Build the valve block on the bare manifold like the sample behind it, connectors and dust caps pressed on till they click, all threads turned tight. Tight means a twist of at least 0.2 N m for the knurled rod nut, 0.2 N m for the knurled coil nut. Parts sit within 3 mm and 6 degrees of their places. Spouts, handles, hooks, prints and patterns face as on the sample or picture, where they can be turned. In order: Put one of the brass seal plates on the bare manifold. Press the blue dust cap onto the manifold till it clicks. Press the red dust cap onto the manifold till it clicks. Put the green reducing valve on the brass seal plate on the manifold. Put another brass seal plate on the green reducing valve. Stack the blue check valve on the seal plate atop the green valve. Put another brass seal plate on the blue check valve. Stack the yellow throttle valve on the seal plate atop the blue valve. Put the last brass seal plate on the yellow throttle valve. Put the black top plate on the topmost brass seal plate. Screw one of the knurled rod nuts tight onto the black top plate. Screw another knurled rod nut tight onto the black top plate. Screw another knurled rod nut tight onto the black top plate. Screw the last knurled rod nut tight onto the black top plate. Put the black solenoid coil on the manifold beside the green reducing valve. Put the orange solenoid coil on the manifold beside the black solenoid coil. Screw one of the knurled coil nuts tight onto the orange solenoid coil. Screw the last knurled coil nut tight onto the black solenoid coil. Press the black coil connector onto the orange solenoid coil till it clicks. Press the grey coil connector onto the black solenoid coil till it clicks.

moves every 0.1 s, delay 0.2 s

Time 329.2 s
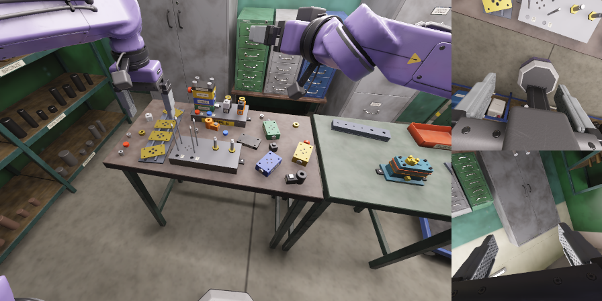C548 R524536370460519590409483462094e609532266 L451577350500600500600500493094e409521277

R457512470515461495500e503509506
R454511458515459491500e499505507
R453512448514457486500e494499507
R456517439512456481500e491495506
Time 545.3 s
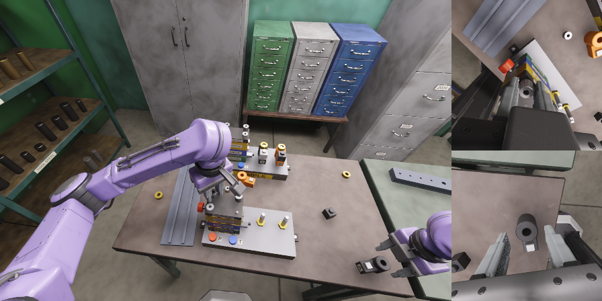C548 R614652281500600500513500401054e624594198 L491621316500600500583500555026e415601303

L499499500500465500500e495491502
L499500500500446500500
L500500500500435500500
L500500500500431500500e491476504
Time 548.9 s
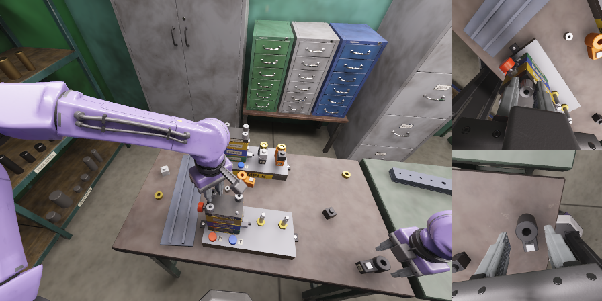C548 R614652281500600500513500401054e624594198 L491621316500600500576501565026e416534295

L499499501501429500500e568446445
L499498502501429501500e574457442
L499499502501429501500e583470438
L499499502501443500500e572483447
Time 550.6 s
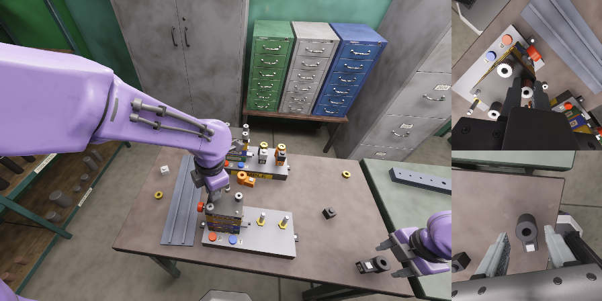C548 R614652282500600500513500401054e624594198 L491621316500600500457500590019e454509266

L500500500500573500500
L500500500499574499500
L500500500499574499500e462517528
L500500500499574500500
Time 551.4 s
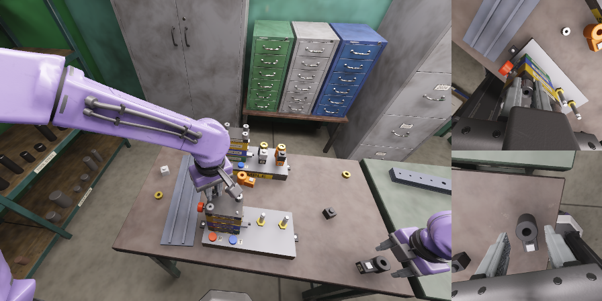C548 R614652281500600500513500401054e624594198 L491621316500600500593500537019e432516282

L500500500500574500500
L500500500500574500500e474531521
L500500500500573500500
L500500500500573500500e480531518
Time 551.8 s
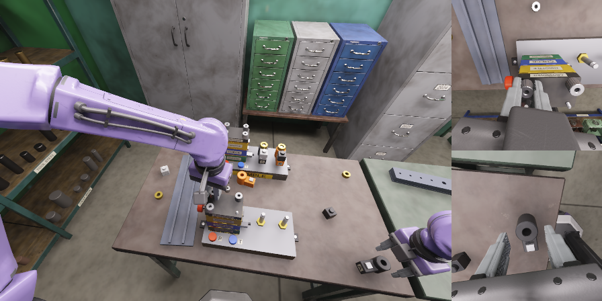C548 R614652281500600500513500401054e624594198 L491621316500600500590500456019e422525289

L500500500500573500500
L500500500500574500500e484531515
L500500500500574500500
L500500500500574500500e488530512
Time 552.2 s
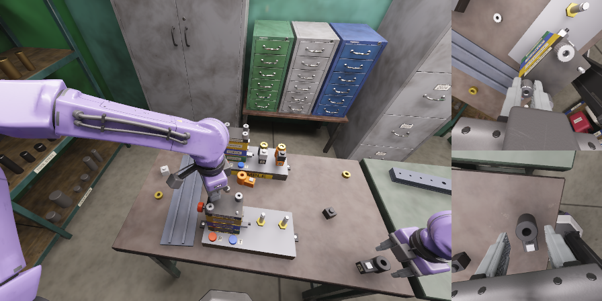C548 R614652281500600500513500401054e624594198 L491621316500600500529500404019e415535295

L500500500500574500500
L500500500500574500500e490529510
L500500500500574500500
L500500500500574500500e493528508
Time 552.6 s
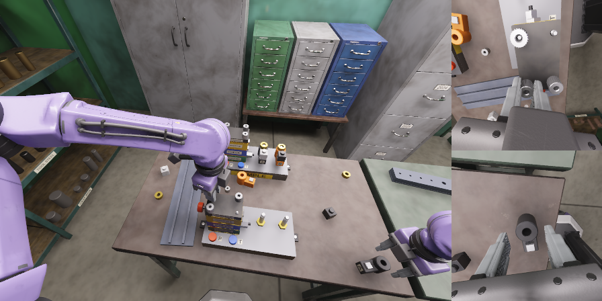C548 R614652281500600500513500401054e624594198 L491621316500600500449500414019e411544299

L500500500500574500500
L500500500500573500500e495529507
L500500500500573500500
L500500500500574500500
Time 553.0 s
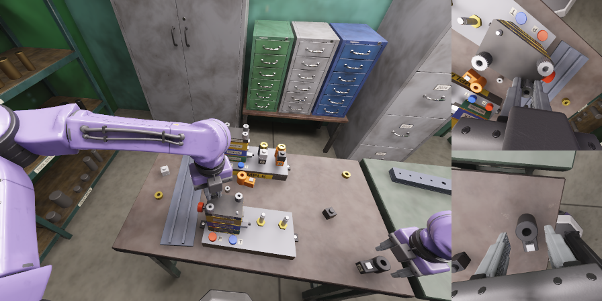C548 R614652281500600500513500401054e624594198 L491621316500600500402500480019e409553302

L500500500500574500500e496525504
L500500500500574500500
L500500500500574500500e499528504
L500500500500574500500
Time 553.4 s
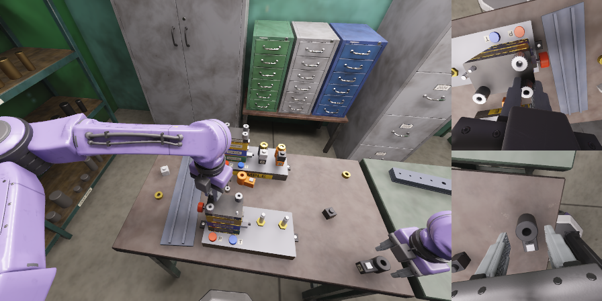C548 R614652281500600500513500401054e624594198 L491621316500600500419500558019e408561304

L500500500500574500500e501527503
L500500500500574500500
L500500500500573500500e504533502
L500500499499566500500e510557501
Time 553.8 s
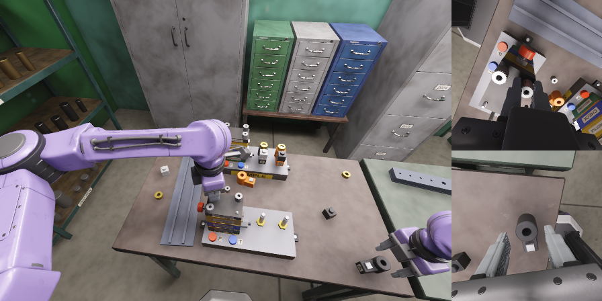C548 R614652281500600500513500401054e624594198 L491621316500600500488500599019e407570305

L500500499499558500500e518580497
L500500499499550500500
L500500500500535499500
hold
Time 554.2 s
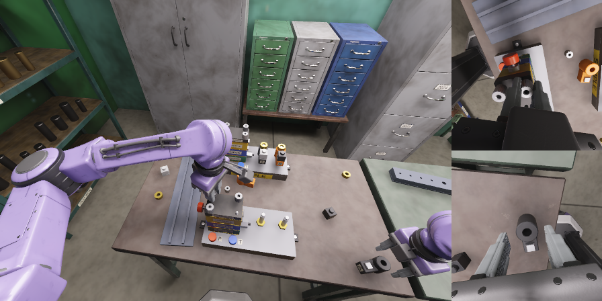C548 R614652281500600500513500401054e624594198 L490621316499600500560501580019e410585305

hold
L500501500500502499500
hold
hold
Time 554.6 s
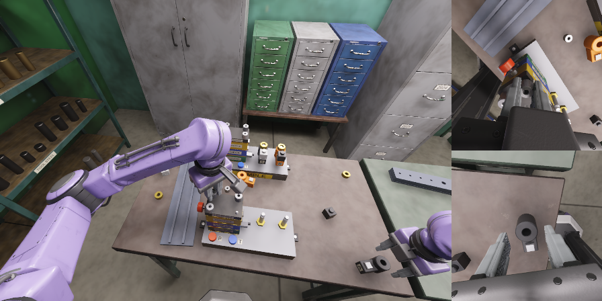C548 R614652282500600500513500401054e624594199 L490621316500600500581500559019e414599304

hold
L500501499500500499510
L500501499500500499507
hold
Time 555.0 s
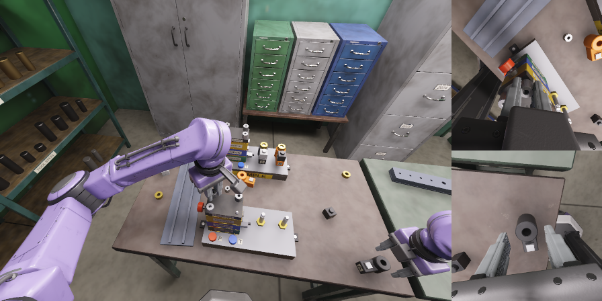C548 R614652282500600500513500401054e624594198 L490621316500600500581500558019e415599304

hold
L500499500500490500500
L500499500500468500500e497491502
L500500500499447500500
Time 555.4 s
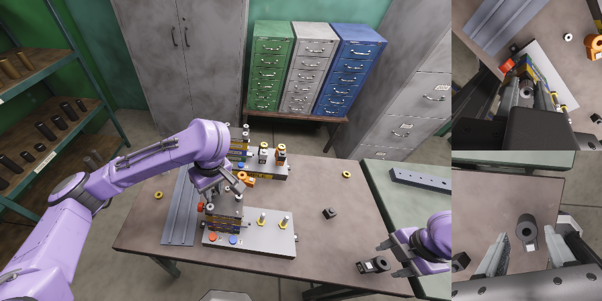C548 R614652282500600500513500401054e624594198 L491621316501600500581499559026e415600303

L500500500500433500500
L500500500500428500500e491475504
L500500500500427500500
L500500500500427500500e492474503
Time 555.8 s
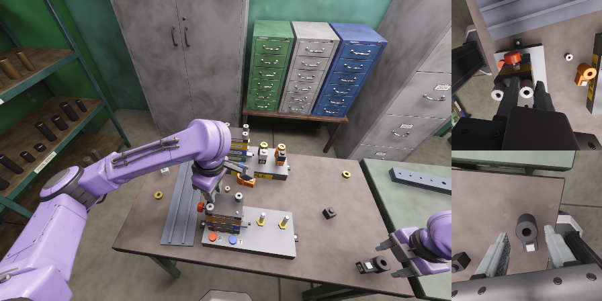C548 R614652281500600500513500401054e624594198 L491621316500600500537500593026e413596304

L499500500500426500500
L500499500500426500500e492475501
L500499500500426499500
L500499500500426499500
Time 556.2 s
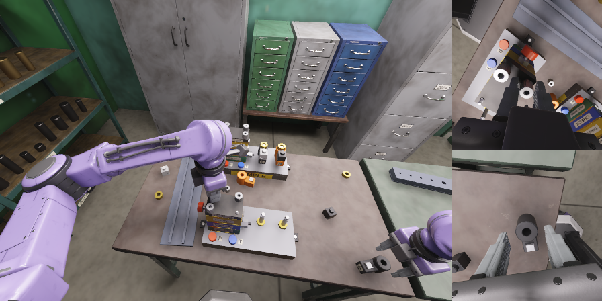C548 R614652282500600500513500401054e624594198 L491621316500600500457500590026e410587305

L500500500500426500500e495474500
L500500500500427500500
L500500500500427500500e498475499
L499499501500426500500
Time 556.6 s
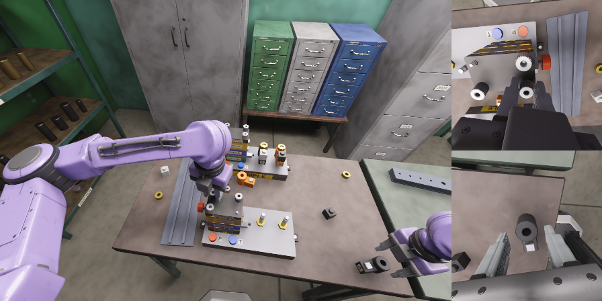C548 R614652282500600500513500401054e624594198 L491621316500600500404500529026e408578305

L499499500500426500500e499476498
L499499500500426500500
L500500500500426500500e500476497
L500500500500426500500
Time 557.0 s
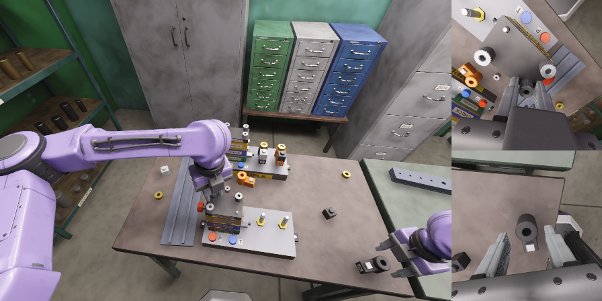C548 R614652282500600500513500401054e624594198 L490621316500600500414500449026e407570305

L500500500500426500500e502476496
L500499500500426500500
L500500500500426500500e503475495
L500500500500426499500
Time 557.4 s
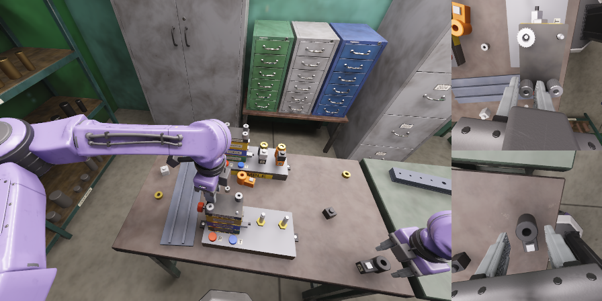C548 R614652282500600500513500401054e624594198 L491621316500600500479500402026e408561304

L500500500500426499500e504476494
L500499500500427500500
L500499500499427500500e506475493
L500499500499426500500
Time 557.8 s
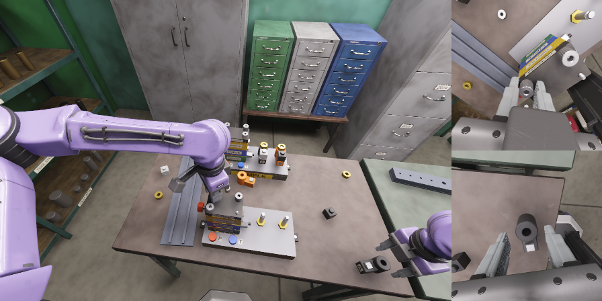C548 R614652281500600500513500401054e624594198 L491621316500600500558500419026e409553302

L500500500500426500500e508475491
L500500500500426500500
L499500500500426500500e510474489
L500499500500426500500
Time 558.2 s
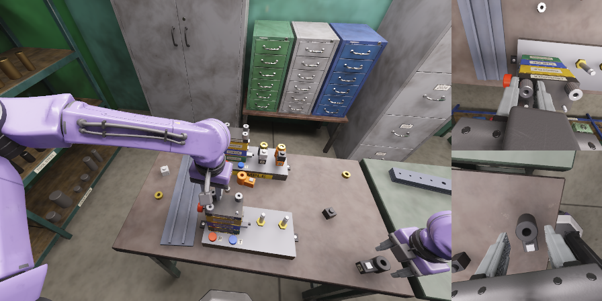C548 R614652282500600500513500401054e624594198 L491621316500600500599500488026e411544299

L499500500500426500500e514472487
L500500500500426500500e521465481
L500500499500427500500e535453470
L500499499500427500500e552442457
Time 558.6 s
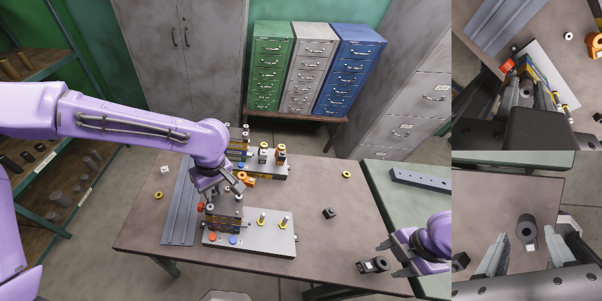C548 R614652282500600500513500401054e624594198 L491621316500600500576500565026e416535295

L500499500500426501500e566442448
L500499501501426501500e573452443
L499499502501426501500e584465437
L498499502501436500500e579479441
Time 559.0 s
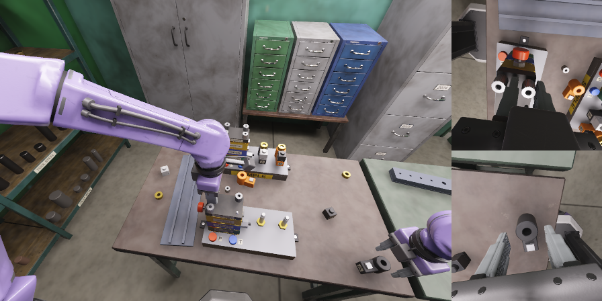C548 R614652281500600500513500401054e624594198 L491621315500600499504501600026e430518284

L498498503502458499500
hold
hold
L499501501500498500474
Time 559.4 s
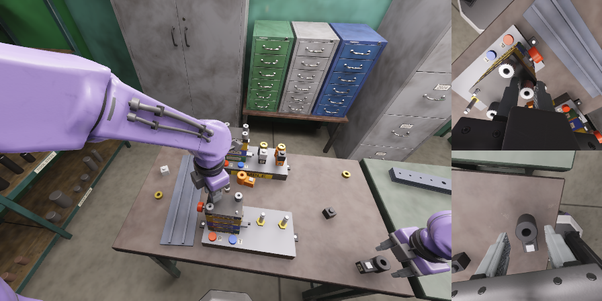C548 R614652282500600500513500401054e624594199 L490621316500600500443500582026e454509267

L500501500
hold
hold
hold
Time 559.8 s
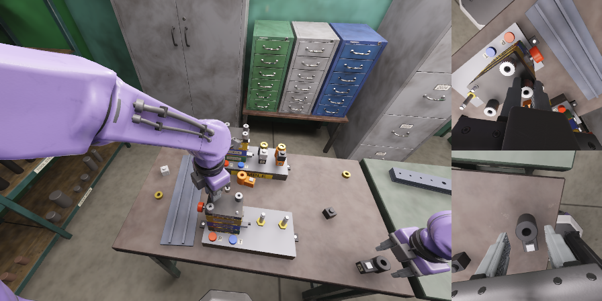C548 R614652282500600500513500401054e624594198 L490621316500600500440500580019e456509265

hold
L500500500500523500500
L500500500500545500500
L500501500500563500500
L500500500500570500500e467505524
L500501500500572500500
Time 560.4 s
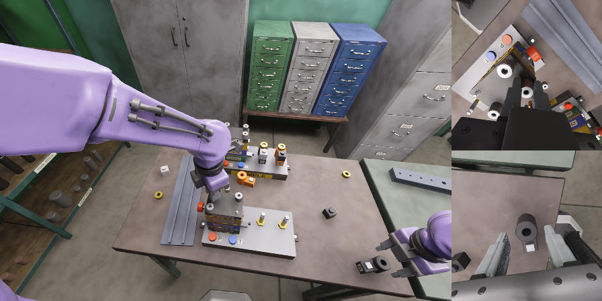C548 R614652282500600500513500401054e624594198 L490621316500600500456500590019e454509266

L500501500500572500500
L500501500499571500500e464513527
L500501500499572500500
L500501499499572500500e463519528
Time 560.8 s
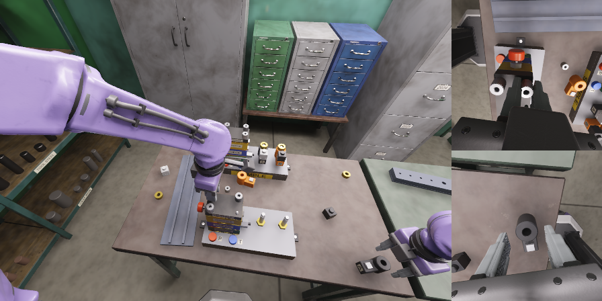C548 R614652282500600500513500401054e624594198 L491621316500600500533500594019e444511273

L500501499499572500500
L500501499499572500500e466524527
L500501499499572500500
L500501499499572500500e470528524
